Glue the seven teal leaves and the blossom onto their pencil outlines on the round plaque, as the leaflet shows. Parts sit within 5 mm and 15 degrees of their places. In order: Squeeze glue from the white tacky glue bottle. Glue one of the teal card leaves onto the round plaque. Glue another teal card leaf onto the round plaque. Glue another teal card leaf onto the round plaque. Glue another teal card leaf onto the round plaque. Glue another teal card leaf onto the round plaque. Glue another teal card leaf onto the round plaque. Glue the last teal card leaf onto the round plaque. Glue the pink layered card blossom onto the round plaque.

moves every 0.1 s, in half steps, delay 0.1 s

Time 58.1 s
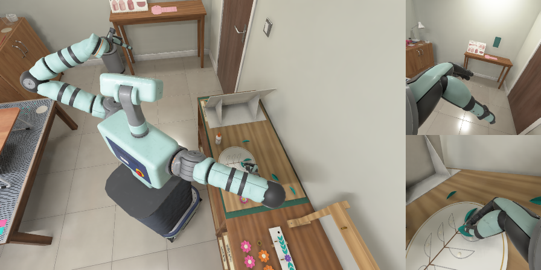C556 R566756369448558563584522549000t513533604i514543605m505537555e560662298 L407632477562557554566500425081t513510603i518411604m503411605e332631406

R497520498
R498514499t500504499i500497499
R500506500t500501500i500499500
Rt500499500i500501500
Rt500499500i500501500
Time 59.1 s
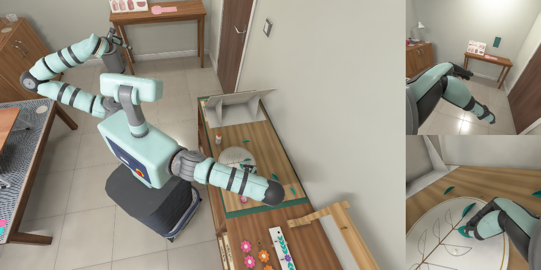C556 R566761369448558562584523549001t513528604i513546606m505537556e561665301 L407632477562557554566500425081t513510603i518411604m503411605e332631406

R498498499t500499500i499508498m500500505
Ri499505499m500500502
Rm500500502
hold
hold
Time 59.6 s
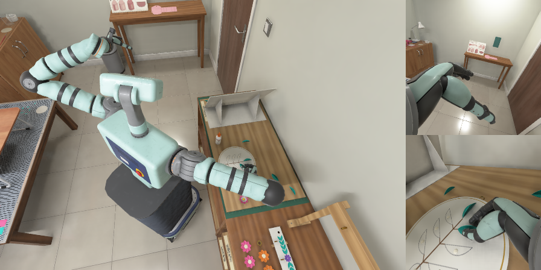C556 R566761369448558562584523549007t513525604i513553604m505537562e561665301 L407632477562557554566500425081t513510603i518411604m503411605e332631406

R507476493500502500500
R517460490500504500500i499503501
R517470500503516502500i500499501
R512490514507530505500
R510498520508536506500i500498500
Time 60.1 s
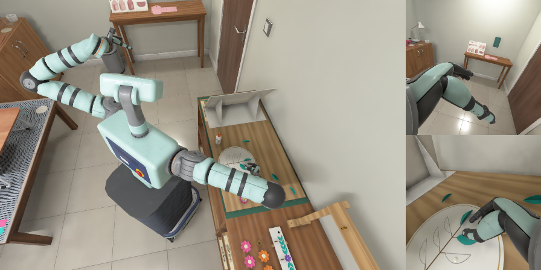C556 R570755370455556570589524539008t513525604i513555605m505537562e559662298 L407631477562557554566500425081t513510603i518411604m503411605e332631406

R509498521507536505500i500498500
R510496520506536502500
R509494519504538501500e509508519
R506492522503538502500
R506492522502538501500
